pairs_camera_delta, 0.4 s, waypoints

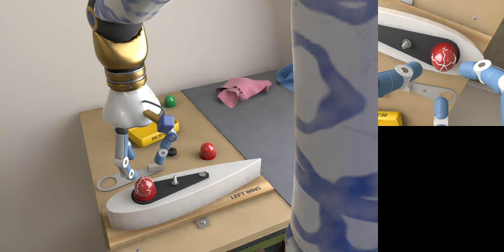R -86 62 543, 5 85 53, -98 15 -15, 48, tips 0 -32 146, 27 16 146, -28 16 147. Base. Camera 1306, -5 -85 -52

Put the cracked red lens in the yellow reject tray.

position x=+1 y=+10 z=-1 rotation rx=-0.4 ry=+3.6 rz=+1.8 grip=+1 thumb thumb_x=+0 thumb_y=+0 thumb_z=+0 index index_x=+0 index_y=+0 index_z=+0 middle middle_x=-1 middle_y=+0 middle_z=+0 | base forward=+0 left=+0 turn_left=+0.0
